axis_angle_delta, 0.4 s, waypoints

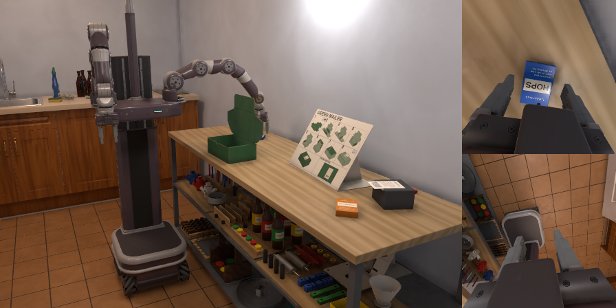R 370 -218 163, -1 0 -100, 0 -100 0, 50. L 71 730 50, -19 16 -97, 66 75 0, 82. Base. Camera 2198 -439 602, -87 40 -28, 42 91 -1

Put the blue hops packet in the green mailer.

right position: 0.0 0.0 0.0
left position: 0.2 -0.1 -3.2; rotation: -0.08 -0.29 -0.96 0.5; gripper: 7.7
base: 0.0 0.0 0.0
